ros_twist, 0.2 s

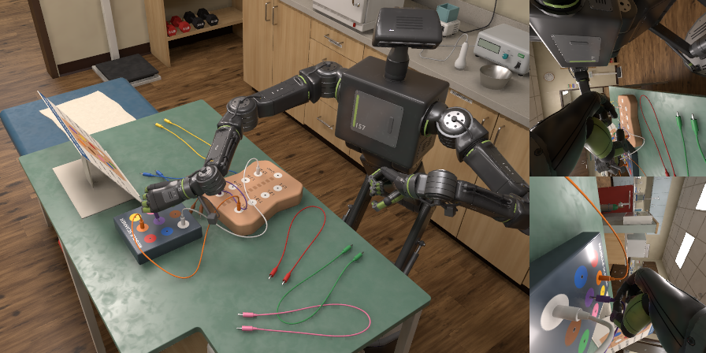R 696 -366 992, -6 -77 -63, 97 -18 13, 0, tips 18 37 106, 20 48 108, 7 44 67, -10 41 60, -21 40 54. L 365 147 1088, 44 -59 -68, 80 60 -1, 12, tips 18 -28 106, 18 -66 107, 7 -44 74, -10 -41 66, -21 -39 60. Base. Camera 1345 589 1989, -60 -50 -62, -64 77 1

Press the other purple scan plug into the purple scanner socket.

right_twist: {linear: {x: -0.008, y: 0.021, z: 0.000}, angular: {x: 0.00, y: 0.00, z: 0.00}}
right_gripper: {position: 0.000}
right_thumb: {thumb_x: 0.000, thumb_y: 0.000, thumb_z: 0.000}
right_index: {index_x: 0.000, index_y: 0.000, index_z: 0.000}
right_middle: {middle_x: 0.000, middle_y: 0.000, middle_z: 0.000}
right_ring: {ring_x: 0.000, ring_y: 0.000, ring_z: 0.000}
right_little: {little_x: 0.000, little_y: 0.000, little_z: 0.000}
left_twist: {linear: {x: 0.000, y: 0.000, z: 0.000}, angular: {x: 0.00, y: 0.00, z: 0.00}}
left_gripper: {position: 0.012}
left_thumb: {thumb_x: 0.000, thumb_y: 0.000, thumb_z: 0.000}
left_index: {index_x: 0.000, index_y: 0.000, index_z: 0.000}
left_middle: {middle_x: 0.000, middle_y: 0.000, middle_z: 0.000}
left_ring: {ring_x: 0.000, ring_y: 0.000, ring_z: 0.000}
left_little: {little_x: 0.000, little_y: 0.000, little_z: 0.000}
cmd_vel: {linear: {x: 0.000, y: 0.000}, angular: {z: 0.00}}
